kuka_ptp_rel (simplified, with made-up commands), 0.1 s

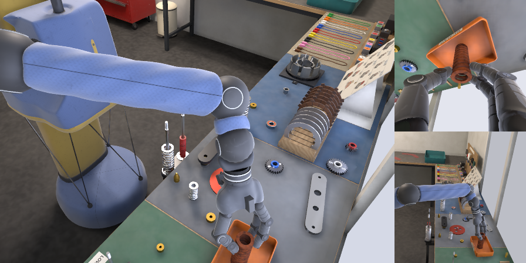R joints 125 24 -130 72 -70 16 76, 1018 -309 114, 32 -19 -93, 52 86 0, 33, tips 0 -27 176, 15 29 177, -15 27 178. Torso joints 459. Base. Camera 1088 -664 782, -38 63 -68, 84 54 3

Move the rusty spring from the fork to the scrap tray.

PTP_REL {A1 -0.05, A2 -0.09, A3 0.01, A4 -0.12, A5 0.00, A6 0.03, A7 -0.01}
GRIP(18.1)
